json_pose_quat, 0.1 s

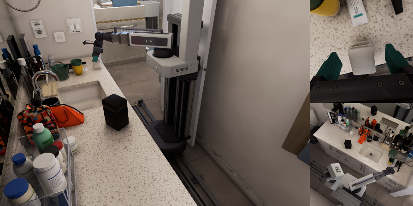R 516 -309 96, 38 -6 -92, -15 -99 0, 93. Base. Camera 737 1310 698, -36 -75 -56, -90 43 0
{"arm": {"position": [0.516, -0.309, 0.096], "rotation": [0.015, 0.978, -0.074, 0.194], "gripper": 0.093}, "base": [0.000, 0.000, 0.000]}

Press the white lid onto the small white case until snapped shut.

{"arm": {"position": [0.516, -0.309, 0.097], "rotation": [0.015, 0.978, -0.074, 0.195]}}
